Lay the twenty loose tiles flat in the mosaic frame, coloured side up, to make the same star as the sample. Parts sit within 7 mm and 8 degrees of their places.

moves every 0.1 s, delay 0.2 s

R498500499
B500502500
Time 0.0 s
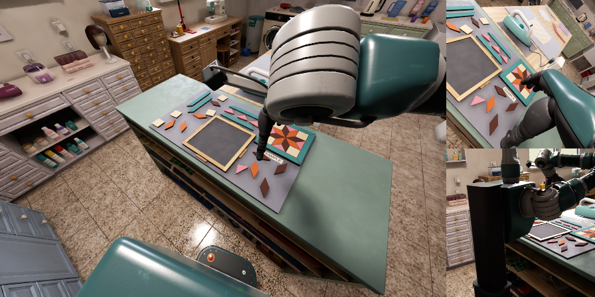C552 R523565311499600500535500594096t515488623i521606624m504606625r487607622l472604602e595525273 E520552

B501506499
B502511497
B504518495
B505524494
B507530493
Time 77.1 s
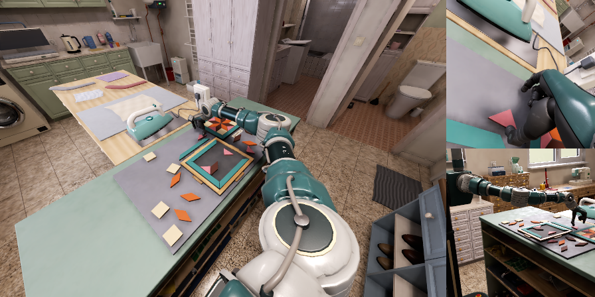C544 R464631424496600505434494575046t516505622i515589624m506544574r490540566l479539560e538573343 E452544

R501500497502500503500t500498501
R501500498503500503500
R501501497503500502500
R500500497502500501500
hold
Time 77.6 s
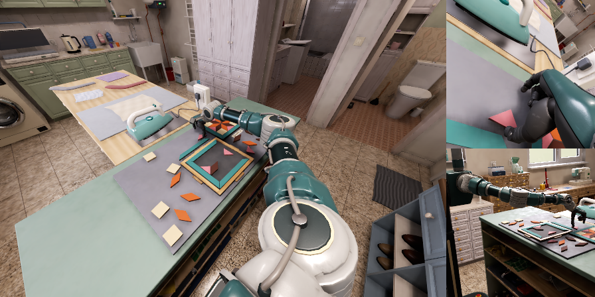C544 R464632424492599509435488575047t516504624i515589624m506544574r490540566l479539560e541574343 E452544

hold
hold
R500501499
R501502500
R500503500
R500503499
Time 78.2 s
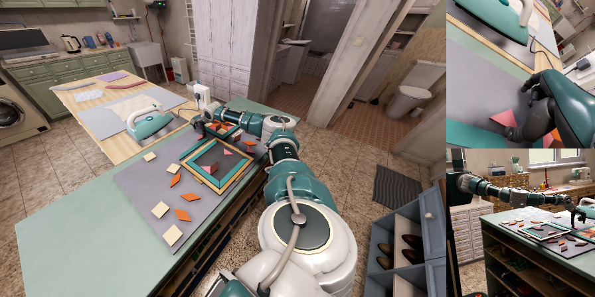C544 R464633424492599510435487575047t516504624i515589624m506544574r490540566l479539560e541574343 E452544

R498502499
R495500500
R491498502
R489498503
R488499504
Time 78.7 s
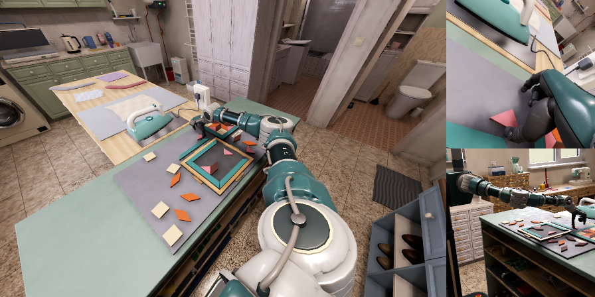C544 R463634425492599510435487575047t516504624i515589624m506544574r490540566l479539560e539575343 E452544

R488499504
R490499503
R493498501
R497497499
R500495499
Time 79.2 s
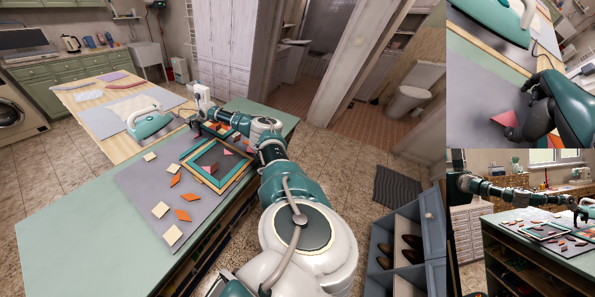C544 R457634428492599509435488575047t516504624i515589624m506544574r490540566l479539560e531576344 E452544

R502493498
R502492497
R501494498
hold
hold
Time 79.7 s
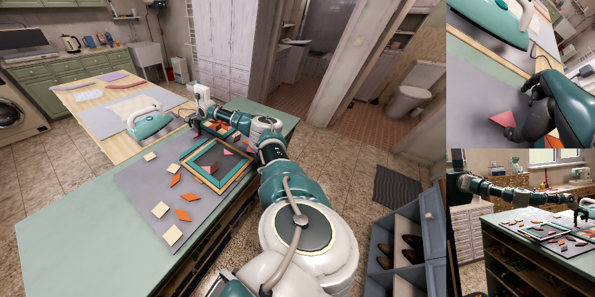C544 R458632428492599510435487575047t516504624i515589624m506544574r490540566l479539560e532575344 E452544

hold
hold
hold
R501498497
hold
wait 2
